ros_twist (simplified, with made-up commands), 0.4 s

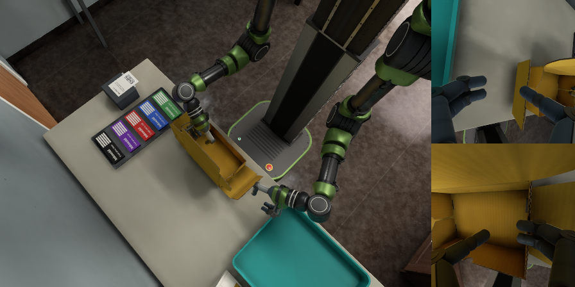R 472 -120 866, 17 31 -94, 5 -95 -30, 39, tips 0 -29 130, 12 28 131, -12 28 131. L 492 212 906, 38 -37 -84, 2 -91 41, 50, tips 0 34 130, 12 -33 132, -12 -33 132. Base. Camera 712 186 1943, -24 -23 -94, -72 69 2

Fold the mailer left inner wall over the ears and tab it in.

right_twist: {linear: {x: 0.000, y: 0.000, z: 0.000}, angular: {x: 0.00, y: 0.00, z: 0.00}}
right_gripper: {position: 0.046}
right_thumb: {thumb_x: 0.000, thumb_y: 0.000, thumb_z: 0.000}
right_index: {index_x: 0.000, index_y: 0.000, index_z: 0.000}
right_middle: {middle_x: 0.000, middle_y: -0.003, middle_z: 0.000}
left_twist: {linear: {x: 0.004, y: -0.015, z: -0.122}, angular: {x: 0.00, y: 0.00, z: 0.00}}
left_gripper: {position: 0.050}
left_thumb: {thumb_x: 0.000, thumb_y: 0.000, thumb_z: 0.000}
left_index: {index_x: 0.000, index_y: 0.000, index_z: 0.000}
left_middle: {middle_x: 0.000, middle_y: 0.000, middle_z: 0.000}
cmd_vel: {linear: {x: 0.000, y: 0.000}, angular: {z: 0.000}}
